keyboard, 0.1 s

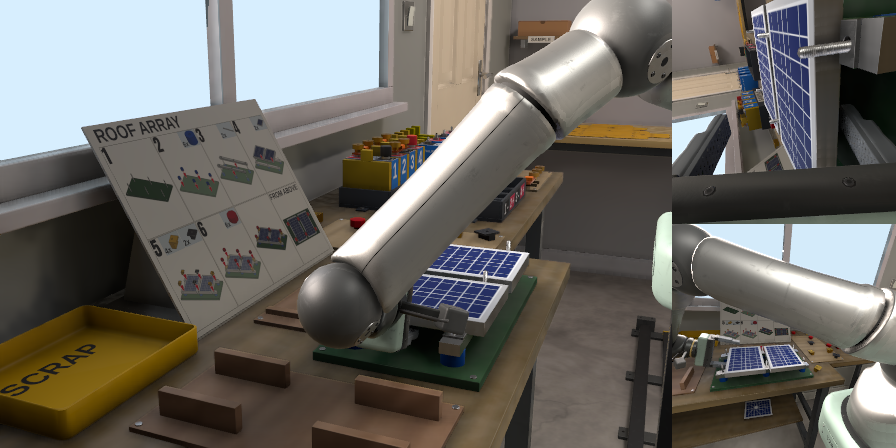R 89 297 812, 39 26 88, -11 97 -24, 94. Base. Camera 1197, 0 26 97, 100 1 0

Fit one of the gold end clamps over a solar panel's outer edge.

> a4 r4 s9
